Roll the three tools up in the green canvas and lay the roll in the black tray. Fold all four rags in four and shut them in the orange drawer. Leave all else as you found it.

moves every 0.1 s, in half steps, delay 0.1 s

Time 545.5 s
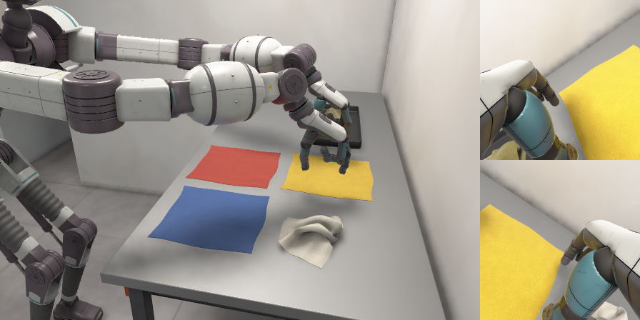C526 R560623489500600503598500479051t522509653i522606655m508554593e426565451 L574623548499600498404500529050t521492653i521396655m508446593e458576625

R509520502498504502500t500504500i500495500 L504520491502496502500t500496500i500504500
R507520503498504500500t500504500i500495500 L502520491502496500500t500493500i500505500
R504518501496504501500t500504500i500495500 L501520496502494500500t500496500i500504500
R503518504t500504500i500495500 L501520496t500496500i500505500
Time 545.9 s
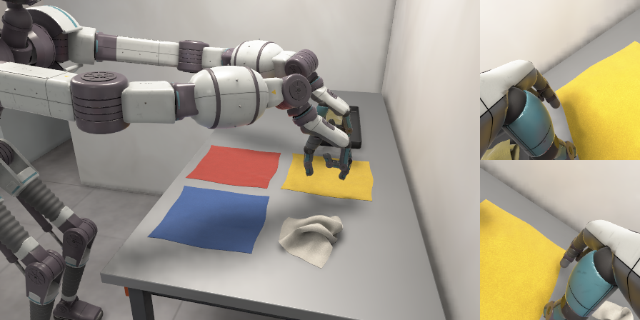C526 R562627489499600502597502477043t522513653i522600655m508554593e428567455 L575627546498600500403499526042t521486653i521401655m508446593e458577621

R502520502t500504500i500496500 L499522496t500496500
R502522502t500504500i500496500 L500522498t500496500i500504500
R502522500t500504500 L500522498t500496500
R500520502t500504500i500496500 L500522498t500496500i500503500
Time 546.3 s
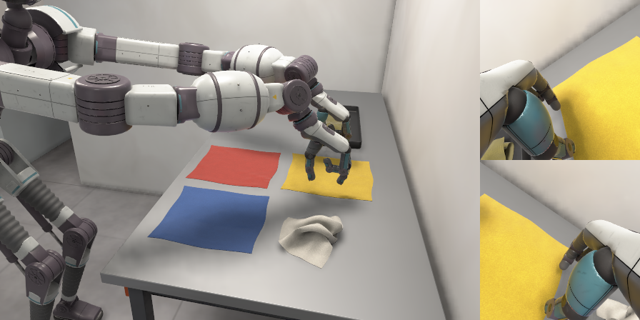C526 R562631490498600500597502476036t522518653i522595655m508554593e428569457 L575631546498600500403498524035t521481653i522406655m508446593e458579620

R500520500t500504500 L500522498t500496500
R500518502t500504500i500496500 L500520498t500496500i500503500
R502518500t500504500e503502506 L500518500t500499500i500501500
R500516500t500502500i500497500 L500518500t501494499i501508499m500500498
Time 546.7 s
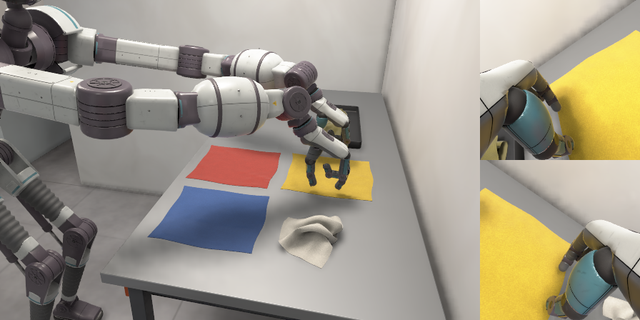C526 R562635490498600500597502476029t522523653i522591655m508554593e428571458 L575636545498600500403498524029t521476653i522409655m508446593e458581619

R500514500t500507499i501491499m500500497 L500516500t500499500i500501500m500500499
R500514502t500501500i499500500m501500500 L500514500t500498500i500502500
R500514500t500501500m500500501 L500512500i500498500m500500501
R500512500 L500512500i500499500
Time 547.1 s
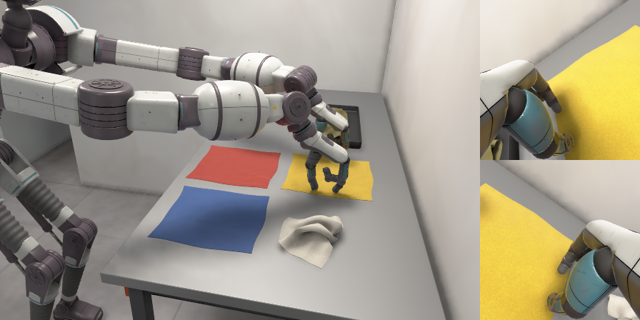C526 R562639490498600500597502476021t522528653i523585654m509554591e429572459 L575639545498600500403498524024t522474653i522412655m509446592e458583619

R500514500i500503500 L500512500
R500516500 L502512500
Ri500503500 Li500499500e504494497
Ri500504500
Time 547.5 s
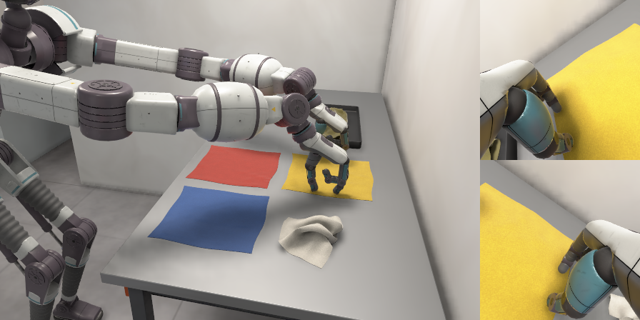C526 R562639490499600500597501476023t522527653i522587654m508554593e428572459 L575640545499600500403499524024t521473653i522411654m509446593e458584619

Ri499504501
hold
Rt500501500i500500501
Rt500508499i500495499m500500498 Lt500493499i500505500m500500499
Rt501515498i502488498m500499496 Lt501485497i502513498m500500496
